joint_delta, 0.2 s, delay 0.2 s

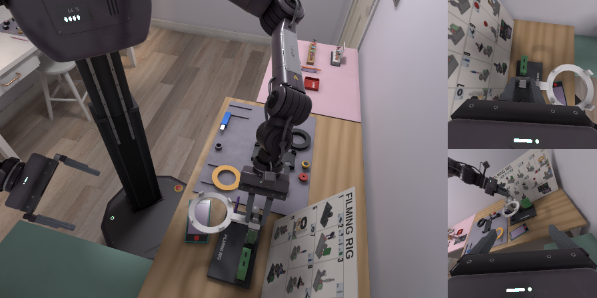R joints 94 88 -146 128 6 6 -102, 381 -164 291, 50 71 -50, 60 -70 -39, 110. L joints 49 49 -69 87 -46 -14 -116, 566 174 195, 36 -36 -86, -71 -70 0, 28. Torso joints 937. Base. Camera 807 -78 833, -56 35 -75, 50 86 3

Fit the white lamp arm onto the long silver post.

L493494495487513504490486 B500500500
